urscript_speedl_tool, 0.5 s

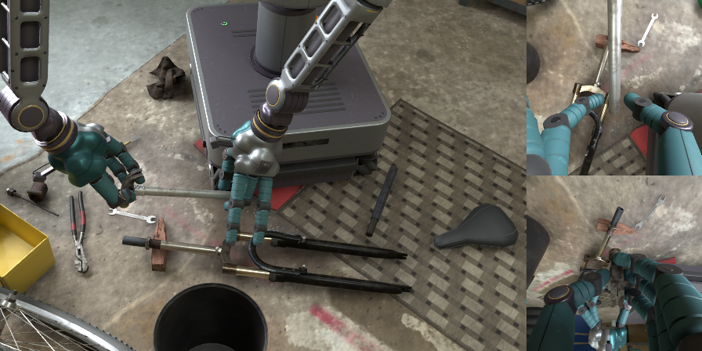R -259 1101 872, 44 88 16, -34 0 94, 20, tips 0 -21 231, 37 11 231, 0 27 236, -37 11 231. L -11 1190 940, -36 93 -10, -25 0 97, 38, tips 0 34 232, 37 -164 207, 0 -32 235, -37 -165 206. Camera 1402, 5 76 65, 100 -7 0

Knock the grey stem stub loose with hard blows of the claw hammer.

speedl(in_tool([0.000, 0.000, 0.000, 0.00, 0.00, 0.00]), a=5) # right
rq_move(248) # right
set_thumb([0.000, 0.000, 0.000]) # right
set_index([0.000, 0.000, 0.000]) # right
set_middle([0.000, 0.000, 0.000]) # right
set_ring([0.000, 0.000, 0.000]) # right
speedl(in_tool([0.000, 0.000, 0.000, 0.00, 0.00, 0.00]), a=5) # left
rq_move(229) # left
set_thumb([0.000, -0.017, 0.000]) # left
set_index([0.000, 0.000, 0.000]) # left
set_middle([0.000, 0.018, 0.000]) # left
set_ring([0.000, 0.000, 0.000]) # left
